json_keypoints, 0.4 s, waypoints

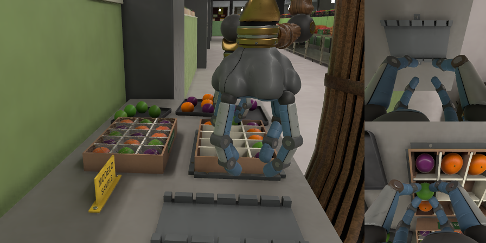R 430 -30 893, -1 0 -100, 92 40 -1, 34, tips 0 -27 178, 26 0 178, 0 27 178, -27 -1 178. L 639 504 980, 0 0 -100, -92 -40 0, 55, tips 0 37 179, 37 0 179, 0 -37 178, -37 0 179. Camera 892 965 1195, -27 -92 -28, -96 28 0
{"right": {"points": [430.6, -30.1, 1012.6, 405.1, -40.9, 892.7, 454.5, -19.6, 892.4], "thumb": [0.0, -26.7, 178.2], "index": [26.2, 0.2, 178.3], "middle": [-0.1, 26.8, 178.2], "ring": [-26.8, -0.9, 178.4]}, "left": {"points": [640.0, 503.4, 1099.5, 605.1, 488.6, 979.7, 673.9, 518.5, 979.4], "thumb": [0.0, 37.4, 178.7], "index": [37.4, 0.0, 178.8], "middle": [0.1, -37.2, 178.4], "ring": [-36.7, 0.4, 178.8]}}

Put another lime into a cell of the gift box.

{"right": {"points": [430.0, -30.0, 1008.7, 404.1, -41.0, 888.8, 454.9, -19.0, 888.7], "thumb": [0.0, -27.9, 178.3], "index": [27.4, 0.1, 178.4], "middle": [-0.1, 28.0, 178.3], "ring": [-28.1, -0.8, 178.4]}, "left": {"points": [640.0, 503.4, 1099.5, 605.0, 488.6, 979.6, 674.0, 518.6, 979.4], "thumb": [0.0, 37.5, 178.7], "index": [36.9, 0.0, 178.8], "middle": [0.1, -37.3, 178.3], "ring": [-36.8, 0.4, 178.7]}}
